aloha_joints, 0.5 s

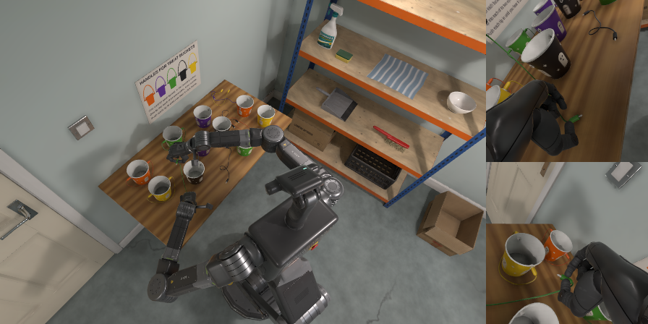R joints 91 1 -91 61 79 -42 14, 596 157 984, 11 13 -98, 63 76 17, 0, tips 18 35 107, 19 54 108, 7 45 62, -10 43 56, -22 42 50. L joints 29 52 -44 119 44 -62 24, 418 182 825, -3 -5 -100, -88 48 0, 12, tips 17 -28 107, 18 -66 107, 6 -43 74, -10 -40 66, -21 -38 59. Torso joints 299. Base. Camera -107 375 2143, 38 -36 -85, -60 -80 7
[0.503, 0.901, -0.770, 2.072, 0.763, -1.077, 0.422, 0.12, 0.017, -0.028, 0.107, 0.018, -0.066, 0.107, 0.006, -0.043, 0.074, -0.010, -0.040, 0.066, -0.021, -0.038, 0.059, 1.580, 0.021, -1.597, 1.062, 1.374, -0.729, 0.250, 0.00, 0.018, 0.035, 0.107, 0.019, 0.054, 0.108, 0.007, 0.045, 0.062, -0.010, 0.043, 0.056, -0.022, 0.042, 0.050, 0.299, 0.000, 0.000, 0.000]

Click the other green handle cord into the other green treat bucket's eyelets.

[0.457, 0.883, -0.789, 2.025, 0.712, -1.013, 0.407, 0.13, 0.017, -0.028, 0.107, 0.018, -0.066, 0.107, 0.006, -0.043, 0.075, -0.010, -0.040, 0.065, -0.021, -0.039, 0.059, 1.580, 0.021, -1.596, 1.062, 1.374, -0.729, 0.250, 0.00, 0.019, 0.048, 0.101, 0.023, 0.038, 0.096, 0.007, 0.045, 0.063, -0.011, 0.042, 0.056, -0.022, 0.042, 0.050, 0.299, 0.000, 0.000, 0.000]
